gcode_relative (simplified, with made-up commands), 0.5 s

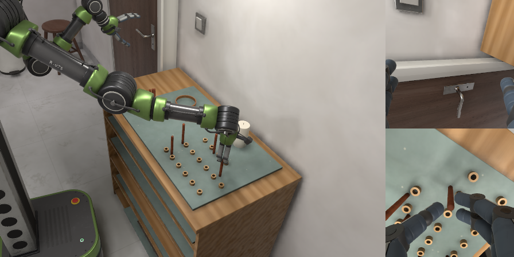R 723 -453 980, 0 0 -100, -69 -72 0, 14, tips 0 -16 145, 12 14 147, -12 15 146. L 576 326 1161, 91 19 -38, -37 -8 -93, 126, tips 0 75 145, 12 -74 147, -12 -74 147. Base. Camera 229 -1209 1825, 33 70 -63, 92 -37 6

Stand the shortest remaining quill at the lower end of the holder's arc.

T1 G91 G1 X-1.0 Y0.0 Z-14.3 A0.0 B0.0 C0.0 S11.2
T1 M100 (thumb) 0.0 1.6 0.0
T1 M100 (index) 0.0 -1.8 -0.1
T1 M100 (middle) 0.0 -1.1 0.1
